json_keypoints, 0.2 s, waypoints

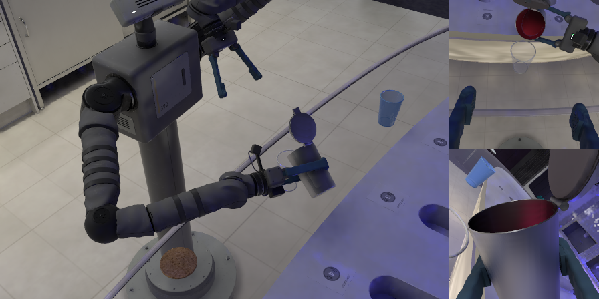R 628 -27 144, 55 83 -9, 47 -22 86, 79. L 332 49 280, 62 -17 -77, -26 -96 0, 124. Camera 989 -936 1063, -45 61 -66, 82 57 -4
{"right": {"points": [562.1, -126.2, 154.7, 605.4, -15.7, 102.0, 651.5, -37.7, 186.8]}, "left": {"points": [258.2, 69.1, 372.1, 313.4, -20.5, 279.9, 351.4, 118.5, 280.1]}}

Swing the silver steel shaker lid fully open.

{"right": {"points": [562.2, -125.9, 157.2, 610.5, -17.9, 114.4, 643.8, -33.0, 180.3]}, "left": {"points": [258.0, 69.0, 372.1, 313.2, -20.5, 279.9, 351.2, 118.4, 280.2]}}
